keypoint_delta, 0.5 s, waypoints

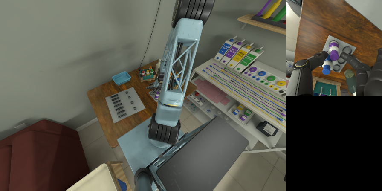R 156 825 607, -3 100 2, -82 -3 58, 38, tips 0 -32 176, 30 125 157, 0 29 178, -30 125 157. Camera 948, 0 82 57, 100 0 0

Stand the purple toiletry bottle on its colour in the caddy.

R500500500490500507510501494t500505500i500500500m500493500r500500500
